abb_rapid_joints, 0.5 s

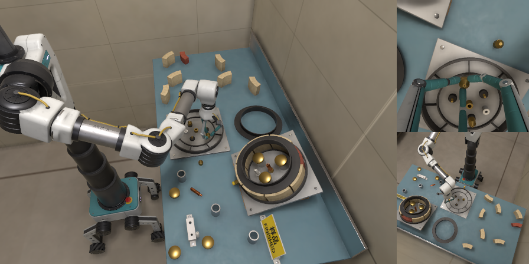R joints 66 19 -87 84 68 -83 -104, 598 -17 74, 0 0 -100, -98 18 0, 18, tips 0 -12 199, 15 9 199, -14 8 199. Torso joints 485. Base. Camera 448 -791 1086, 8 62 -78, 98 -18 -4
MoveAbsJ [66.1,18.8,-87.1,83.7,67.8,-82.7,-104.1], vmax, fine, tool0;
g_MoveTo 17.6;
Set_thumb [0.0,-12.2,198.6];
Set_index [14.7,8.8,198.9];
Set_middle [-14.2,8.1,198.9];
Set_torso [485.4];
Set_base [0.0,0.0,0.0];

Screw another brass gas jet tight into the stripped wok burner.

MoveAbsJ [68.7,9.7,-91.7,75.7,70.6,-79.7,-145.0], vmax, fine, tool0;
g_MoveTo 3.1;
Set_thumb [0.0,-1.3,194.8];
Set_index [-0.7,0.0,192.8];
Set_middle [1.7,1.9,193.8];
